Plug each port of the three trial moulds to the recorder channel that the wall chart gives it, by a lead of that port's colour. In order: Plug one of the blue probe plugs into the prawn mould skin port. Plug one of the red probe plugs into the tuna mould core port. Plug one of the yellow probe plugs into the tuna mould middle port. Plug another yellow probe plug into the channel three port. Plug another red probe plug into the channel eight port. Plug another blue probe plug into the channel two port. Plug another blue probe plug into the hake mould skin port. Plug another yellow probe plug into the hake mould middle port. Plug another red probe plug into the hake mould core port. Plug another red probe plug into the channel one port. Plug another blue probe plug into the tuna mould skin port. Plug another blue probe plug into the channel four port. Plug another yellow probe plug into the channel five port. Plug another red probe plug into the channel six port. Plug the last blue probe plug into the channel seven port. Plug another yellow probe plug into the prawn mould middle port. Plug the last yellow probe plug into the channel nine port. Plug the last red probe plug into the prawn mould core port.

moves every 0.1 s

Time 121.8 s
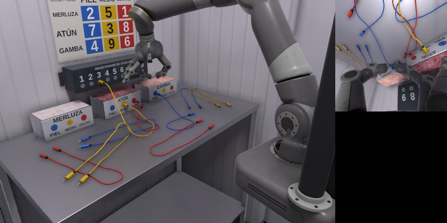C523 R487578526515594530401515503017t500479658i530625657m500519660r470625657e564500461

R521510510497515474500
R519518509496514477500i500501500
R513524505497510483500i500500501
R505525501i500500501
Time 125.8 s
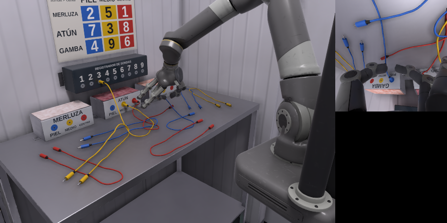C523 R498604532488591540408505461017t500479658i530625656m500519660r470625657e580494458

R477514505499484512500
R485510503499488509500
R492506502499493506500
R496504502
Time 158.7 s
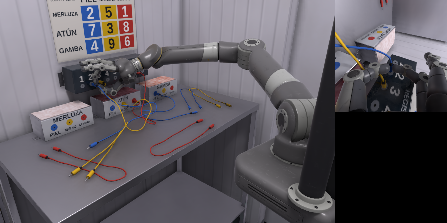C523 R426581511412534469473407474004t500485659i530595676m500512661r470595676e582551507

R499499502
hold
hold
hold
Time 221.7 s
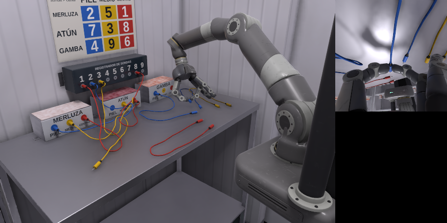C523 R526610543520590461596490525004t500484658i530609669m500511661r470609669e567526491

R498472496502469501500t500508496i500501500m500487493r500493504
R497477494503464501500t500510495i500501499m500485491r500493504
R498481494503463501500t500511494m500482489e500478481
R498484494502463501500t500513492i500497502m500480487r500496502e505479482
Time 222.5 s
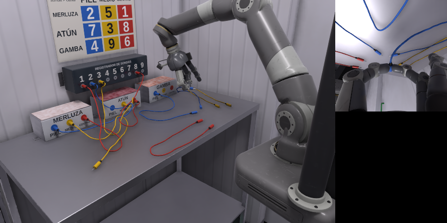C523 R524594539537593501523490597004t500484658i530604672m500512661r470597675e570507474

R496492493501463501500i500497502m500476484
R494494492501464501500t500516490i500495502m500475483e516481479
R493496492501464500500e517483480
R492497492501463500500t500516489i500497501m500474481r500499500e516484479
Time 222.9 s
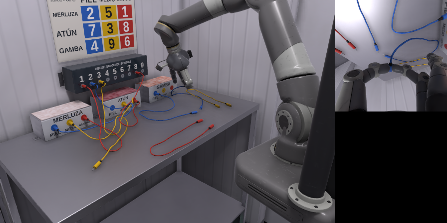C523 R521591536530593522467489594004t500485659i530600674m500512661r470597675e577499465

R492498492501463500500i500496502r500498501e517484477
R492498491502464500500e517485477
R492499492502464501500
R489499491501464501500
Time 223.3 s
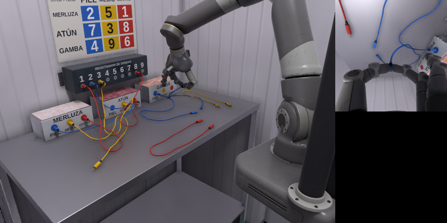C523 R517591533513592537422487561004t500485659i530596676m500512661r470595676e584492455

R485499489501464501500
R476500486501463502500
R468500482501463503500
R459501478501464504500e512501502
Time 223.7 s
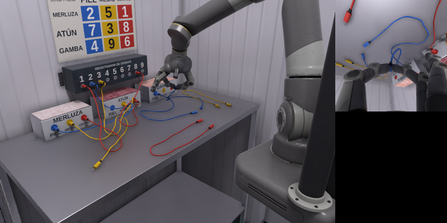C523 R507590526489591539402485509004t500485659i530596676m500512661r470595676e590489448

R451501476501464505500e512506515
R447501475500464506500e512511527
R446502475499464506500e510518539
R444503480499468505500e501525547
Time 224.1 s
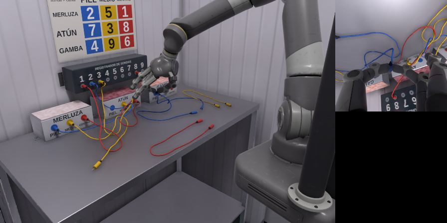C523 R487591515467590529410480462004t500485659i530596676m500512661r470595676e593494459

R442505486499474504500e488530549
R441507493499482503500
R445508498499489502500
R455507500499494502500
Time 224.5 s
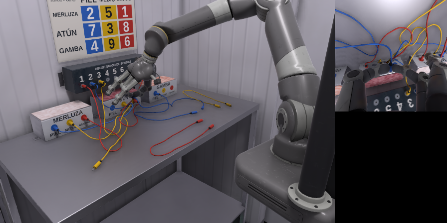C523 R459593509455588514431475432004t500485659i530596676m500512661r470595676e582506476

R468505501499497502500
R483503502500499501500
R492502501t500516490i500498501m500475483r500499500
Rt500514491m500477485
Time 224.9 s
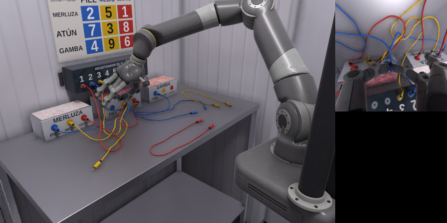C523 R450595509454588512433474430004t500485659i530596676m500512661r470595676e575510480

Rt500511493i500496502m500482489r500497501
Rt500509495m500486492
Ri500499500r500499501
Rr500501500
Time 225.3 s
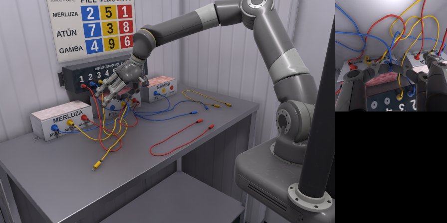C523 R449595509454588512433474430004t500485659i530592678m500512661r470592677e575510480

hold
hold
hold
Ri500501499r500501499
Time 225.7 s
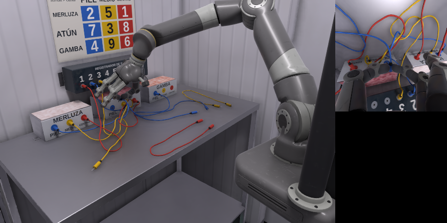C523 R449595509454588512433474430004t500485659i530593677m500512661r470593677e575510480

hold
hold
R498505502
R496511504
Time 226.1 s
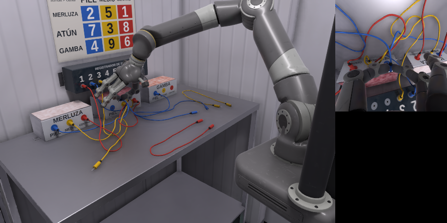C523 R449597510454588512433474430004t500485659i530594676m500512661r470594676e575511480

R494517505500501501500
R495520504
R497521502i500501500m500485491
R499520501
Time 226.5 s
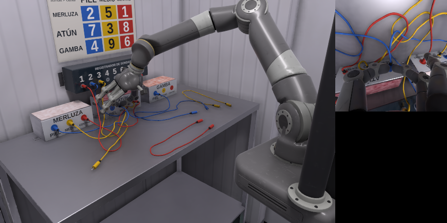C523 R447605511453588512433474431004t500485659i530594676m500512661r470594676e572514482

R500517499m500486492
R500512499m500485491
R500506500t500511493m500482489
R500503501t500513492m500480487
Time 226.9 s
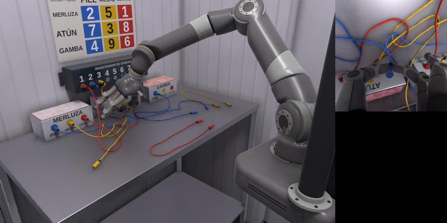C523 R447609511453588512433474431004t500485659i530595676m500512661r470594676e570516483

Rt500514491m500478485
Rt500516490m500475483
Rt500517489m500473481
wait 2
R497500503
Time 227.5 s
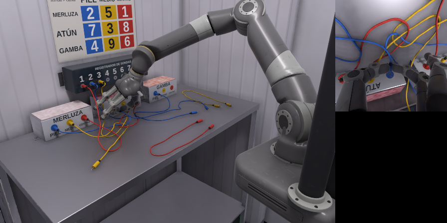C523 R447610511453588512433474431004t500485659i530595676m500512661r470594676e570516483

R494500507
R494500507t500516490i500499501m500475483
R495500505t500513492i500497501m500480487r500497501
R496499504t500510494i500496502m500484491r500496502
